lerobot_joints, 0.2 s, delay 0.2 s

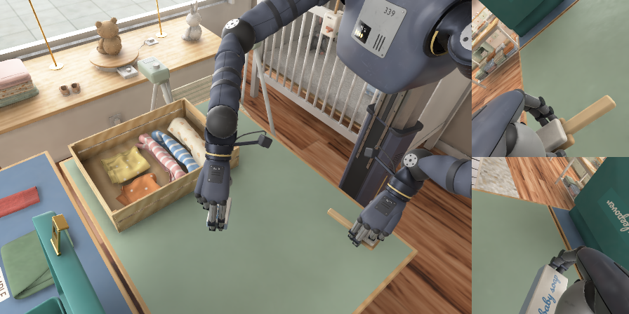R joints 65 4 -85 66 62 -45 6, 574 130 932, 1 0 -100, 53 85 1, 75, tips 15 0 124, 23 90 125, 6 90 125, -10 43 55, -22 42 50. L joints 38 76 -111 139 -18 -76 118, 253 297 874, 0 1 -100, -95 -31 0, 38, tips 15 -19 124, 23 -72 125, 6 -72 125, -10 -42 56, -22 -41 51. Torso joints 814. Base. Camera 749 553 1604, -31 -62 -72, -91 41 3
{"right_j1.pos": 64.6, "right_j2.pos": 4.2, "right_j3.pos": -84.7, "right_j4.pos": 65.8, "right_j5.pos": 61.6, "right_j6.pos": -45.4, "right_j7.pos": 5.9, "right_grip.pos": 79, "right_thumb_x.pos": 15.0, "right_thumb_y.pos": -0.2, "right_thumb_z.pos": 124.1, "right_index_x.pos": 23.2, "right_index_y.pos": 90.1, "right_index_z.pos": 125.3, "right_middle_x.pos": 5.9, "right_middle_y.pos": 90.4, "right_middle_z.pos": 125.0, "right_ring_x.pos": -10.0, "right_ring_y.pos": 43.1, "right_ring_z.pos": 55.4, "right_little_x.pos": -22.2, "right_little_y.pos": 41.5, "right_little_z.pos": 50.5, "left_j1.pos": 37.7, "left_j2.pos": 75.8, "left_j3.pos": -111.4, "left_j4.pos": 138.8, "left_j5.pos": -17.7, "left_j6.pos": -76.1, "left_j7.pos": 117.9, "left_grip.pos": 39, "left_thumb_x.pos": 15.0, "left_thumb_y.pos": -19.5, "left_thumb_z.pos": 124.4, "left_index_x.pos": 23.5, "left_index_y.pos": -72.0, "left_index_z.pos": 125.5, "left_middle_x.pos": 6.2, "left_middle_y.pos": -72.1, "left_middle_z.pos": 125.1, "left_ring_x.pos": -10.0, "left_ring_y.pos": -42.1, "left_ring_z.pos": 56.1, "left_little_x.pos": -21.8, "left_little_y.pos": -41.0, "left_little_z.pos": 51.1, "t1.pos": 814.1, "forward.pos": 0.0, "left.pos": 0.0, "turn_left.pos": 0.0}

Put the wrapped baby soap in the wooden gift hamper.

{"right_j1.pos": 67.6, "right_j2.pos": 11.4, "right_j3.pos": -83.8, "right_j4.pos": 72.8, "right_j5.pos": 61.1, "right_j6.pos": -48.3, "right_j7.pos": 12.1, "right_grip.pos": 63, "right_thumb_x.pos": 15.3, "right_thumb_y.pos": 13.9, "right_thumb_z.pos": 124.9, "right_index_x.pos": 22.8, "right_index_y.pos": 82.6, "right_index_z.pos": 125.5, "right_middle_x.pos": 6.6, "right_middle_y.pos": 85.5, "right_middle_z.pos": 125.2, "right_ring_x.pos": -10.1, "right_ring_y.pos": 43.3, "right_ring_z.pos": 55.2, "right_little_x.pos": -21.8, "right_little_y.pos": 41.5, "right_little_z.pos": 50.4, "left_j1.pos": 46.9, "left_j2.pos": 73.0, "left_j3.pos": -105.9, "left_j4.pos": 139.4, "left_j5.pos": -2.9, "left_j6.pos": -77.5, "left_j7.pos": 110.9, "left_grip.pos": 24, "left_thumb_x.pos": 16.0, "left_thumb_y.pos": -31.5, "left_thumb_z.pos": 122.4, "left_index_x.pos": 22.8, "left_index_y.pos": -65.5, "left_index_z.pos": 124.4, "left_middle_x.pos": 6.0, "left_middle_y.pos": -66.4, "left_middle_z.pos": 123.5, "left_ring_x.pos": -10.3, "left_ring_y.pos": -42.0, "left_ring_z.pos": 56.3, "left_little_x.pos": -21.0, "left_little_y.pos": -40.2, "left_little_z.pos": 51.7, "t1.pos": 813.9, "forward.pos": 0.0, "left.pos": 0.0, "turn_left.pos": 0.0}
